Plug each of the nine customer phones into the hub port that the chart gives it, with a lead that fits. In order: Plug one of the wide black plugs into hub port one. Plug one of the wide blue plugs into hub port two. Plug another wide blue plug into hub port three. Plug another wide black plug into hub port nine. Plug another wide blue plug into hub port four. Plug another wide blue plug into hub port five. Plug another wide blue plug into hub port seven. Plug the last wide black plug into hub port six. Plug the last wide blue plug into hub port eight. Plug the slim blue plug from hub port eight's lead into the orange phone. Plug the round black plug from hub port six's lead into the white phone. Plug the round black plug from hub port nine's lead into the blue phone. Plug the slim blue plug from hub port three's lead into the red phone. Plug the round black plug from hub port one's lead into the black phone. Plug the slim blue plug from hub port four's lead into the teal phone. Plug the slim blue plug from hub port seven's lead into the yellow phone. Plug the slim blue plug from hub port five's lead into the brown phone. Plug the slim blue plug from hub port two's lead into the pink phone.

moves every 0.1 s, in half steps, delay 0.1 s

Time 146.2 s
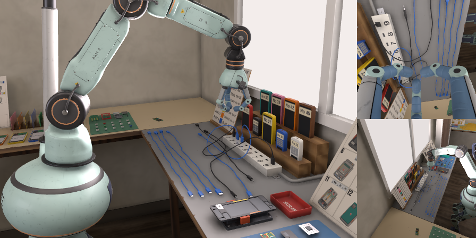C517 R541582530494599510407491536018t500483632i515508632m485508633e465490511

R438516583503498501500
R438516583504496500500
R437518582
R437518582504498500500
R438518583504498500500
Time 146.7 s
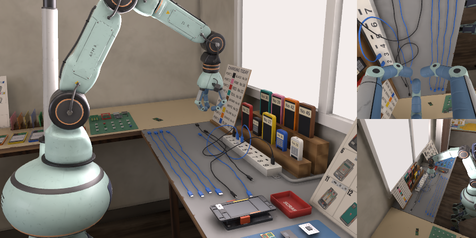C517 R524587553494599512406490534018t500483632i515508632m485508633e456485517

R440518582504496500500
R439518581
R439518581503498501500
R439518581504496500500
R438518583
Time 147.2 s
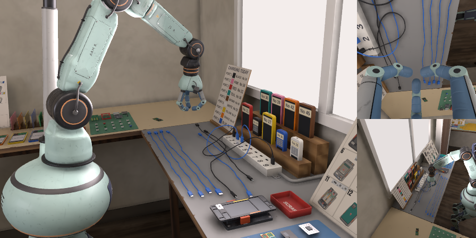C517 R506592576494599515405490531017t500483632i515508632m485508633e450483523

R438518583504498500500
R439518581504498500500
R438518583504496500500
R438518583504496500500
R440522582
